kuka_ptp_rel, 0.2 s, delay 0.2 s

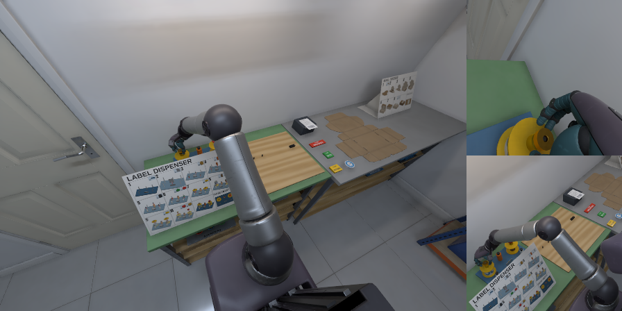R joints -5 51 7 72 26 29 -51, 693 177 117, -2 -2 -100, 77 64 -2, 34, tips 15 22 124, 24 72 125, 6 71 125, -10 40 66, -22 39 60. Torso joints 699. Base. Camera 16 125 763, 62 -25 -75, -37 -93 0

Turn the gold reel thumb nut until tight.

PTP_REL {A1 -1.34, A2 7.58, A3 2.15, A4 -15.00, A5 -4.00, A6 17.92, A7 -11.40}
GRIP(26.1)
SET_thumb({thumb_x 0.0, thumb_y -0.3, thumb_z 0.0})
SET_index({index_x 0.0, index_y -2.5, index_z 0.0})
SET_middle({middle_x 0.0, middle_y -2.5, middle_z 0.0})
